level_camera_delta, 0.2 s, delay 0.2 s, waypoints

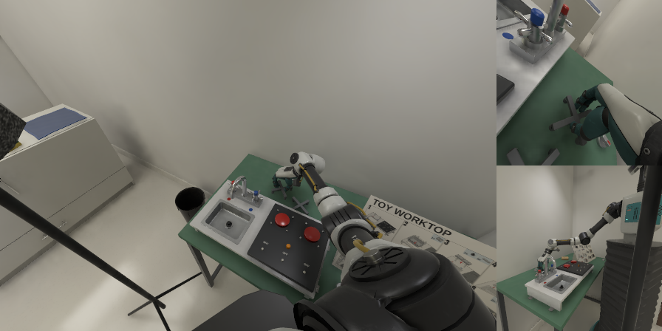R 158 719 591, 1 100 0, -83 0 56, 25, tips 15 27 124, 24 66 125, 6 67 125, -10 40 60, -21 40 54. Base. Head -30 44. Camera 1569, 0 70 72, 100 0 0

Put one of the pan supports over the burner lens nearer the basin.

R507425456500499501486t502522493i499489497m499490497r500501497l500500499 B500500500 E501500
